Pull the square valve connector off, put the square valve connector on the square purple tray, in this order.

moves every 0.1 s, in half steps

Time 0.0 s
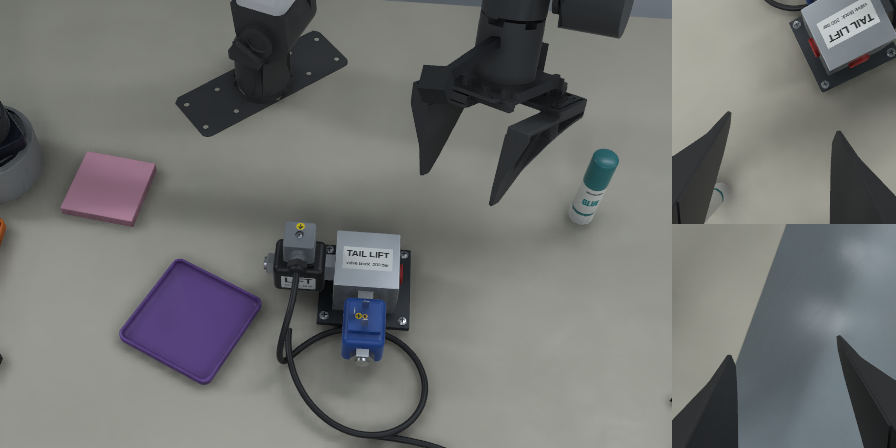C556 R402656272537592490546473415075 L534659370500590456429531564075

hold
L496498500500506496500
L490496498498516490500
L480496495499532478500
L468496495497550464500
L458492491496570450500
L448488492496586438500
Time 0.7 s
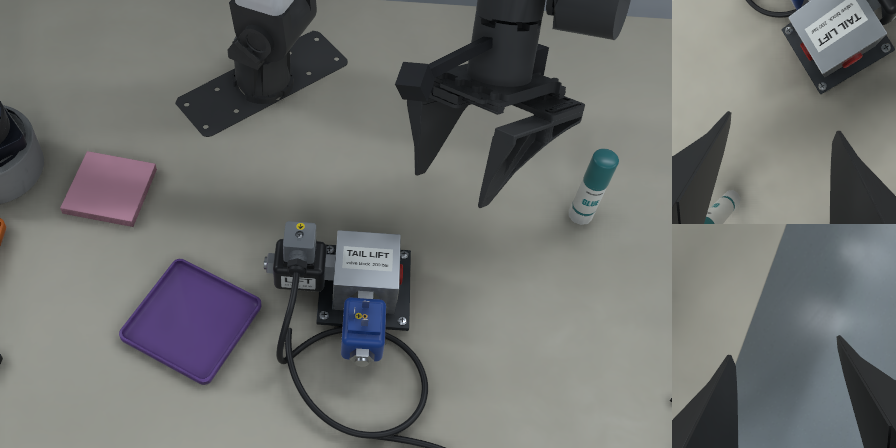C556 R402656272537592490546473415075 L531658368501589455441537572075

L446482492496596430500
L444476492494604424500
L442474492494606422500
L442478492496608422500
L442484494496610422500
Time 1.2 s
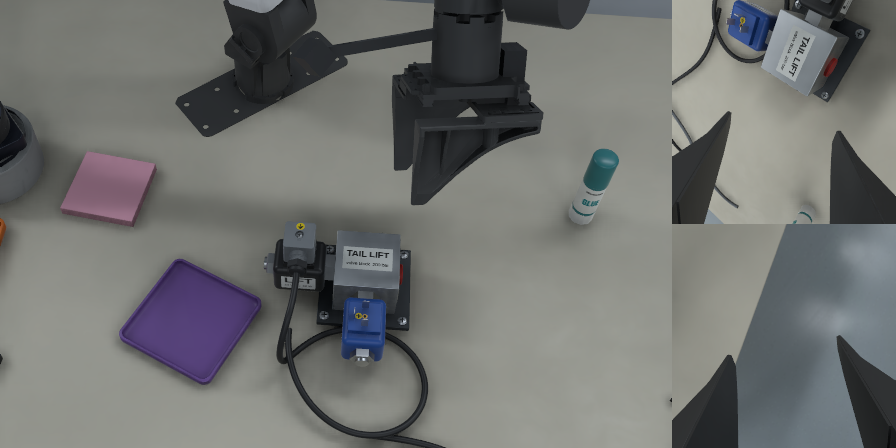C556 R402656272537592490546473415075 L521653365507585448499552585075

L442490494498610422494
L444498494498610424500
L446502494498610424494
L450506492498610424500
L454510491498608424497
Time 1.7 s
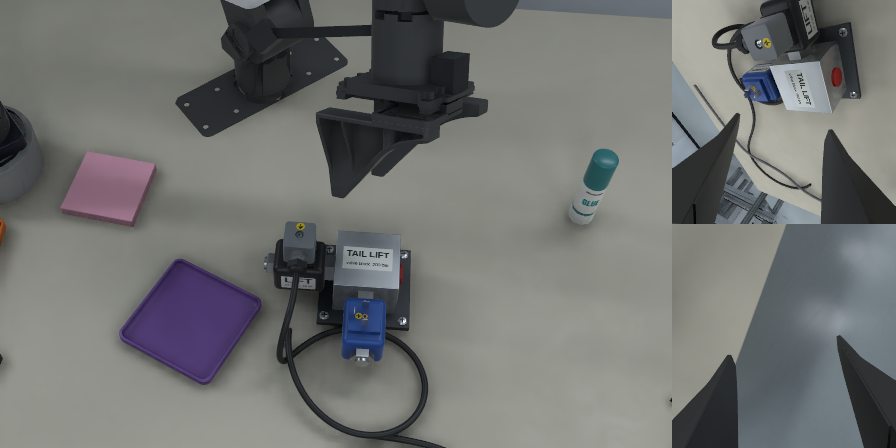C556 R402656272537592490546473415075 L509650363505581441563543564063

L456514487496608424500
L459518483496608426500
L465524481494602430500
L471528479494592436500
L479534479494574446500
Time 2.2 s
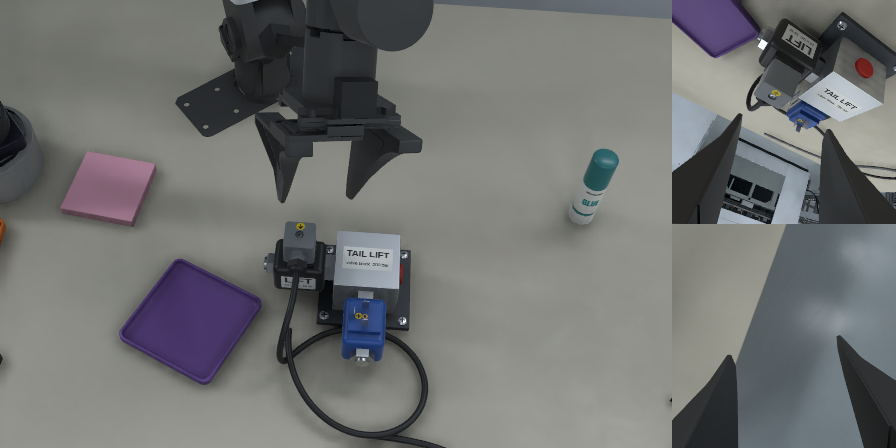C556 R402656272537592490546473415075 L499653361498579438597515516060

L489538480495556458500
L499532482497538470500
L504522484
L508514488
hold
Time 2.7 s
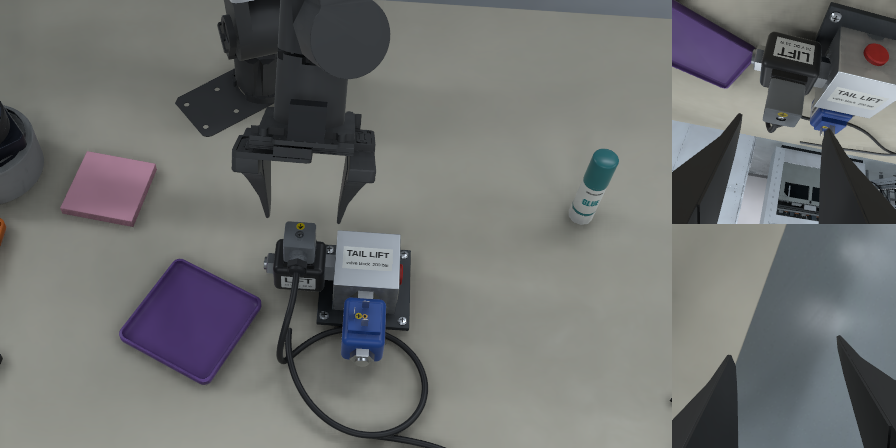C556 R402656272537592490546473415075 L497657358496578438600500493060

hold
L502518496
L500528492
L498542488500502496500
L499554482498502494500
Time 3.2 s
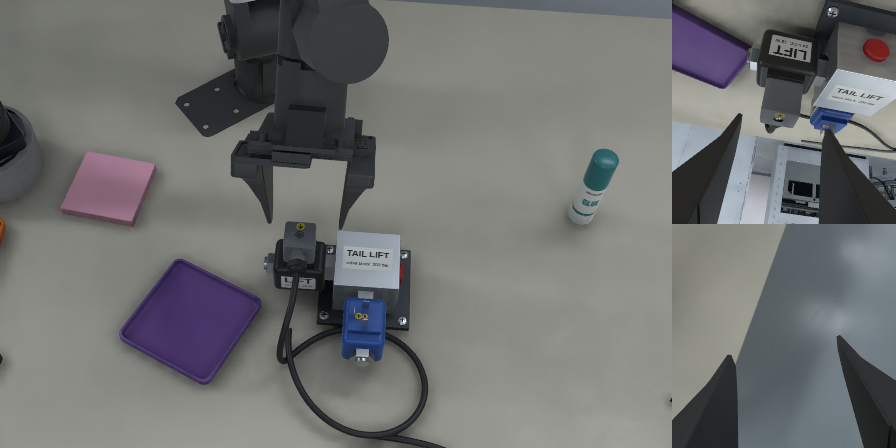C556 R402656272537592490546473415075 L497658358496578437600498492060

L501556478496502494500
L503548478
L505532476492500494500
hold
hold
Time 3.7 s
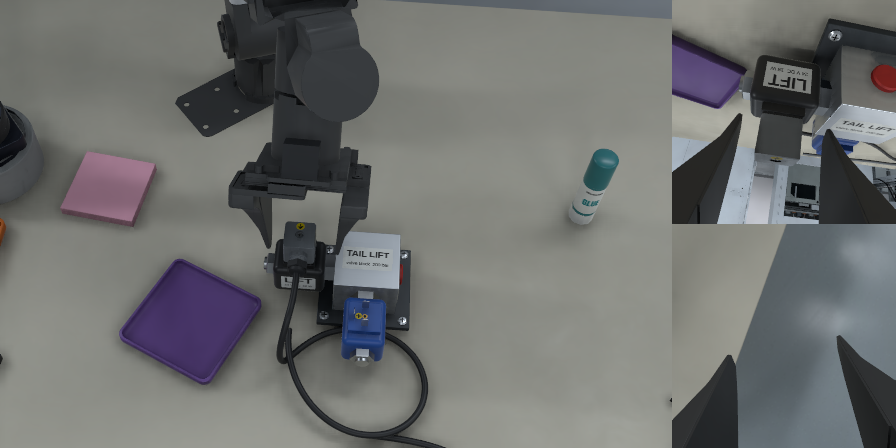C556 R402656272537592490546473415075 L497665356496578437599497490060

L504506490496500496482
hold
hold
hold
L500510500502500498460
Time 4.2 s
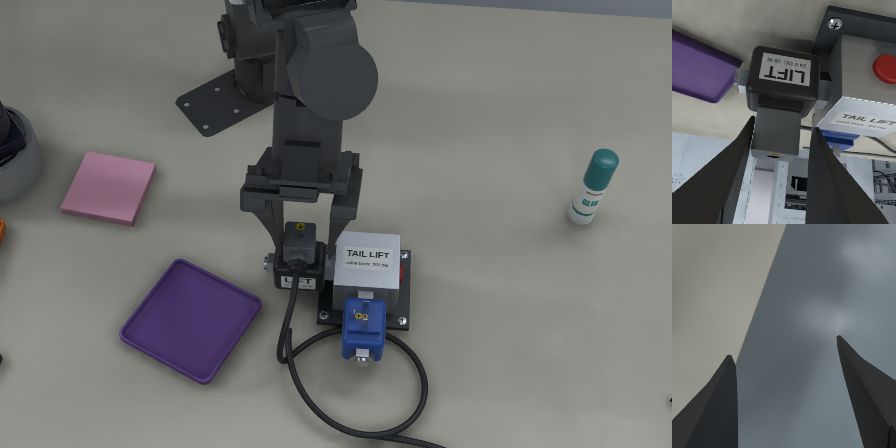C556 R402656272537592490546473415075 L497665354497576435599496491042

L500510500502500498460
L508510500500498494472
L510510500
hold
L510484490492498494500
L509444474478498495500
L507414462466498495500
L506392452458500497500
L504374446450500494500
L502358440444500494500
L500344438440502494500
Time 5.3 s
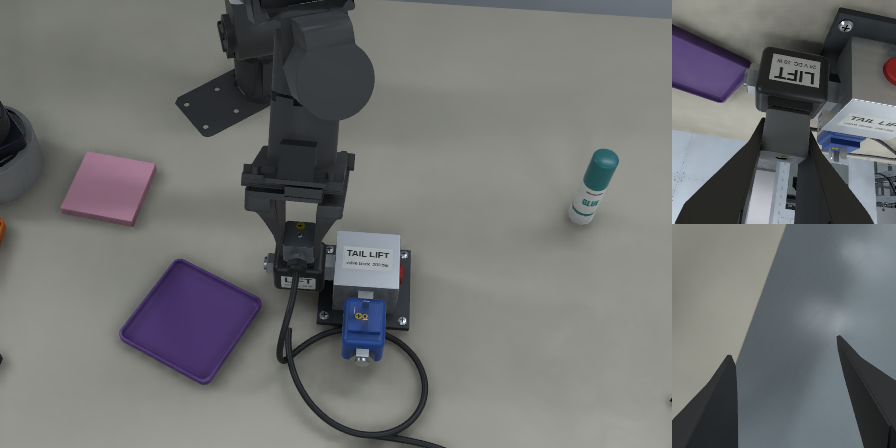C556 R402656272537592490546473415075 L496664354496575434600497491027

L500334434436502494500
L500336434436502494500
L500360438
hold
hold
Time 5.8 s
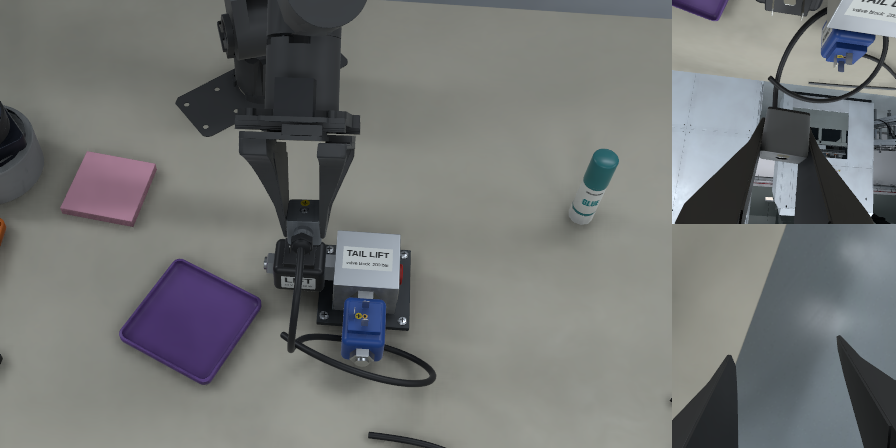C556 R402656272537592490546473415075 L497646348499559419599491492027

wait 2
L493470480
L491480472490500502500
L483492461496496502500
L456508443500496502500
L430524426504494502500
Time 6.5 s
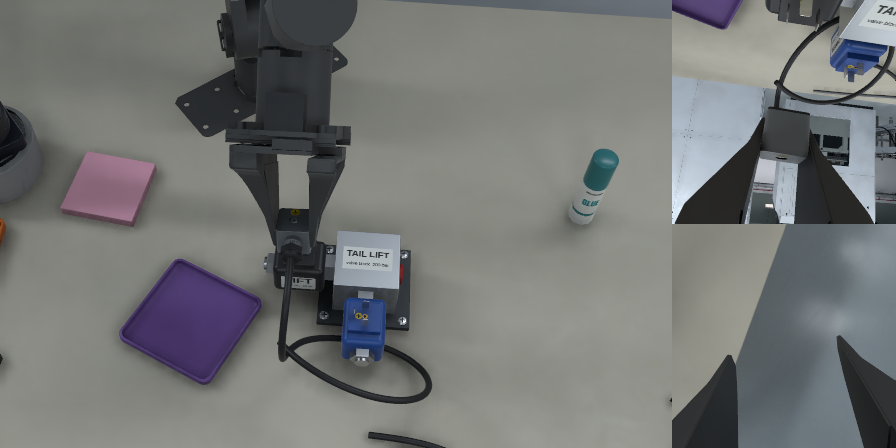C556 R402656272537592490546473415075 L493650346497562422599493491027

L404542423506494502500
L392562431508492502500
L399594461512488502500
L418622491518486501500
L446626512516484501500
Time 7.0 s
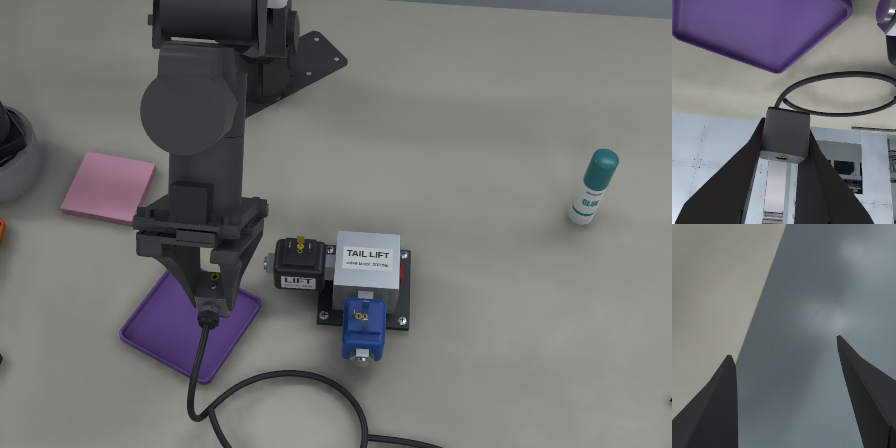C556 R402656272537592490546473415075 L475664340494570429599495488027

L469624527514484500500
L487602528
L495576520
L500556514
L502544512500492500500
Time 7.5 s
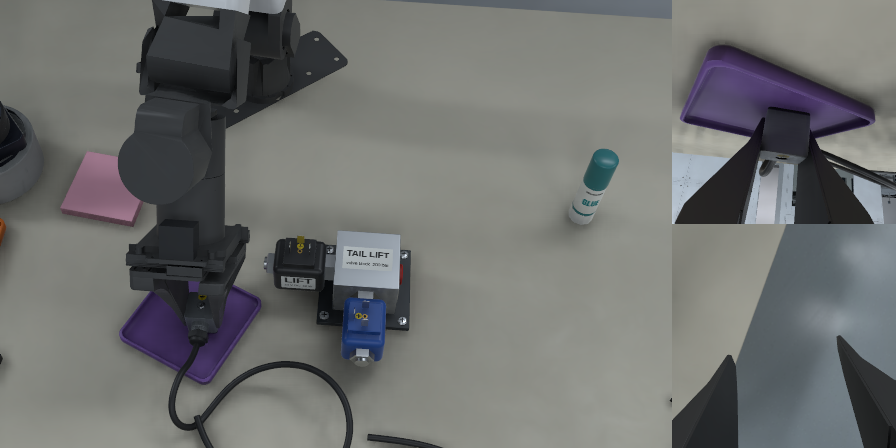C556 R402656272537592490546473415075 L471678343496573432600497491027

L502534510
hold
hold
hold
hold
L500500500500500500500
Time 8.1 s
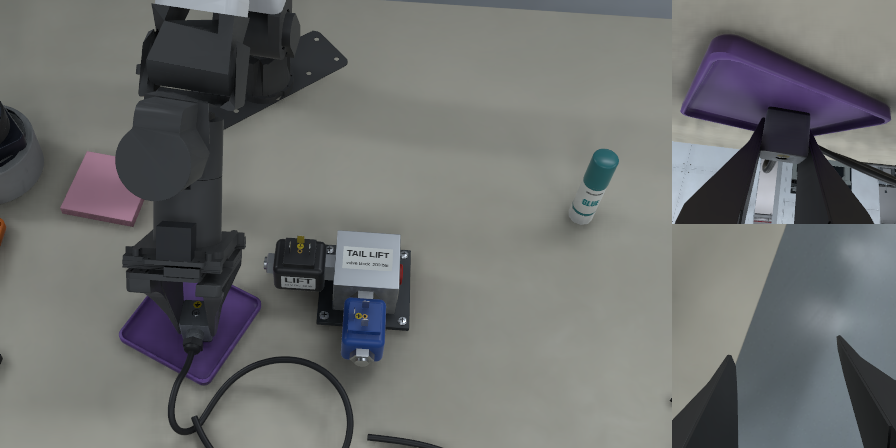C556 R402656272537592490546473415075 L470677341496569428600498492027

hold
hold
hold
L500502502502500500523
hold
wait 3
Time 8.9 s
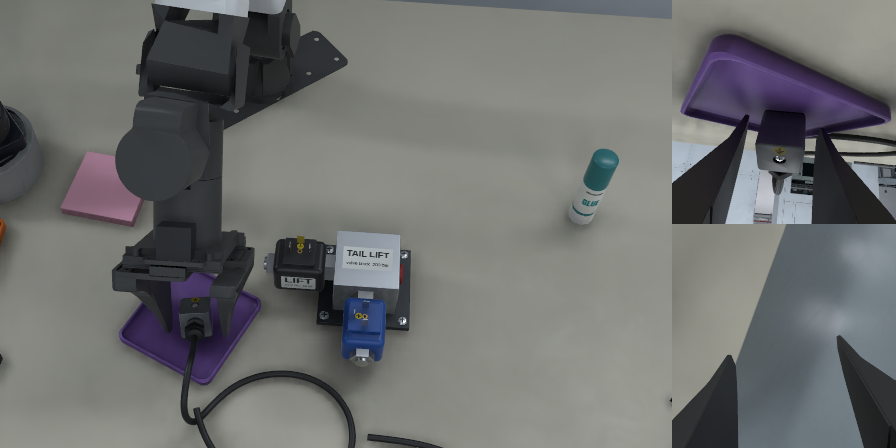C556 R402656272537592490546473415075 L470677341496569428600498492050

hold
L502498514500500500500
L503488524498500500500
L503458534
L505428542
L506410548
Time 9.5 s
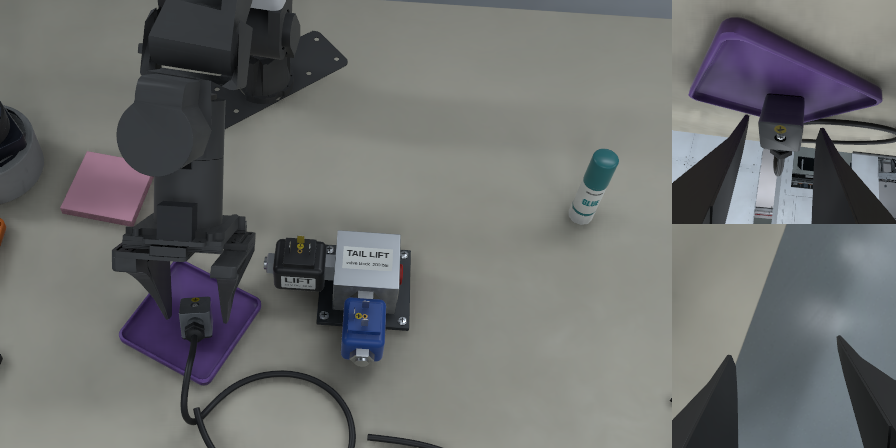C556 R402656272537592490546473415075 L470672343495567426600498492050

L508406550504498500500
L509416544506496500500
L509436540506494500500
L507464536
hold
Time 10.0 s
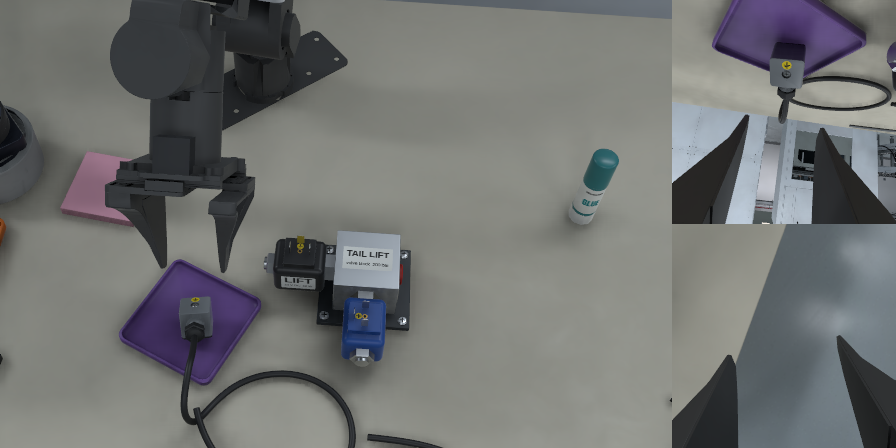C556 R402656272537592490546473415075 L471659349495567426600499492050

L505496520
L504492510504496498500
hold
hold
hold
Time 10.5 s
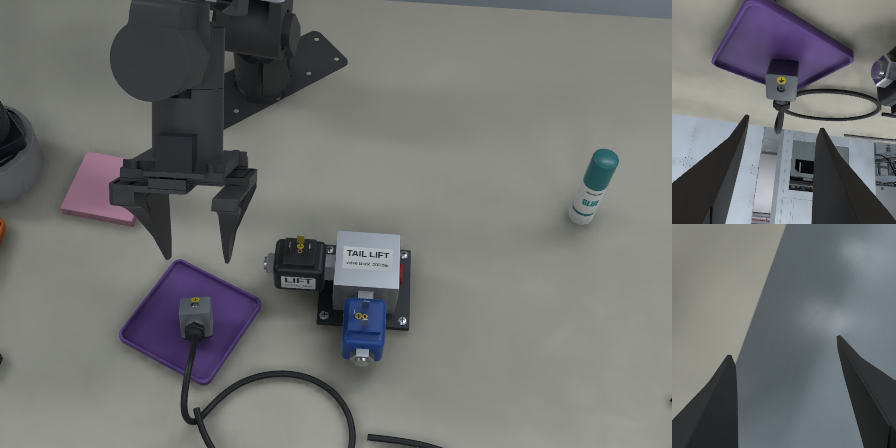C556 R402656272537592490546473415075 L471661351496570428600498493050

hold
hold
hold
hold
hold
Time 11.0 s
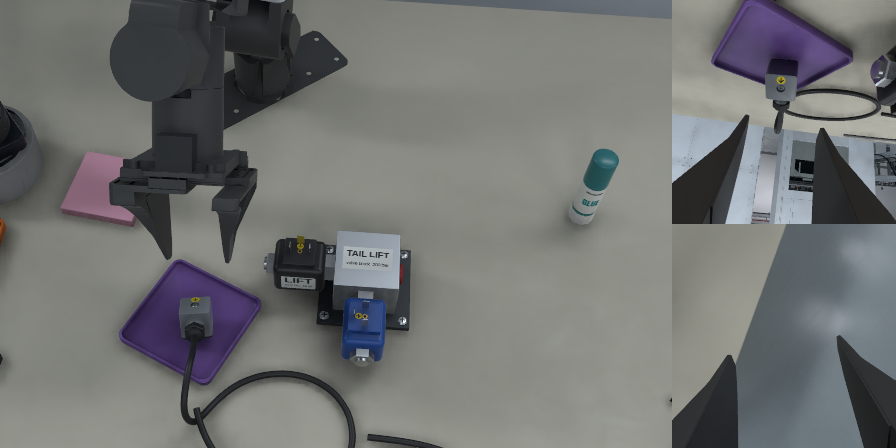C556 R402656272537592490546473415075 L472661351496570428600498493050

done
